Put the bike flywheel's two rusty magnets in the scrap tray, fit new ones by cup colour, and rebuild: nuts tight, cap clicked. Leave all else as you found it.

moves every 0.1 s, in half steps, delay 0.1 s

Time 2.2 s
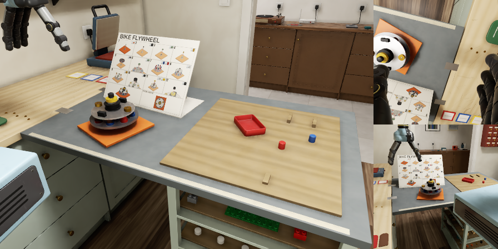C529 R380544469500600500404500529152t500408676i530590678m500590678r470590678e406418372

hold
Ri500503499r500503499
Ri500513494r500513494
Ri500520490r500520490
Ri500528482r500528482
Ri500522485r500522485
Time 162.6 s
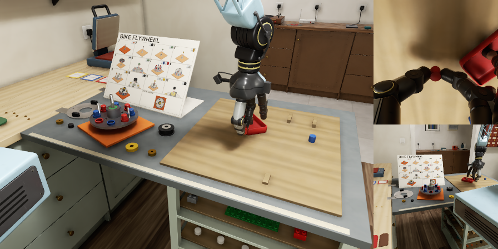C529 R536602431501600502549498587014t500480675i530597675m500517678r470600674e474450381

R380486465498438501500r500497501
R379486468498438501500
R379488471498438501500r500496502
R379488476498438501500
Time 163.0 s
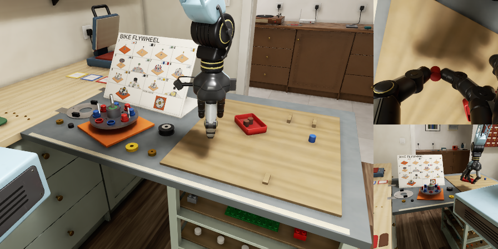C529 R509599424501600502504498600014t500480675i530595676m500517678r470598675e465437373

R377486493498436501500
R378486510498434501500
R382486531498434501500
R387486545498436501500
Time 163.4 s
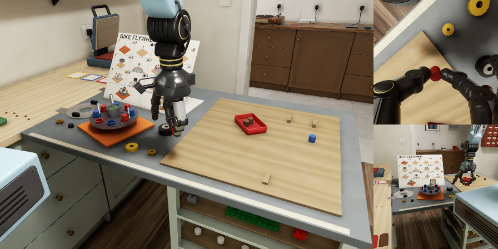C529 R483596424501600502456499590014t500480675i530595676m500517678r470595676e455428368

R387486555498438501500
R390488558500438503500
R391488560500440503500
R393488559498440501500
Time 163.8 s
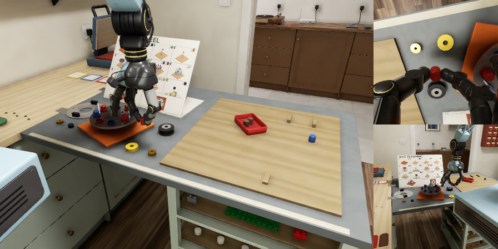C529 R459593436499600501420499559014t500480675i530595676m500517678r470595676e448427372

R391486560500438500500
R392486561501438502500
R393490559501440502500
R398496556501442502500
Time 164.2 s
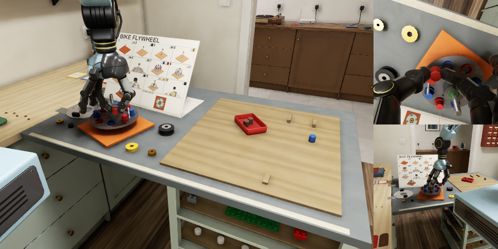C529 R435590449499600500401499517014t500480675i530595676m500517678r470595676e442428378

R424510540500458500500
R460522523500476500500
R482518510501490502500
R493508504501496502500
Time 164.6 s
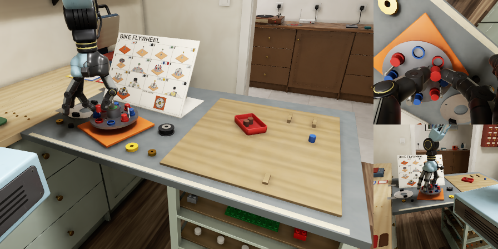C529 R421593456499600500401499489014t500480675i530595676m500517678r470595676e438432385

hold
R500500500
hold
hold
R499508490518500503500
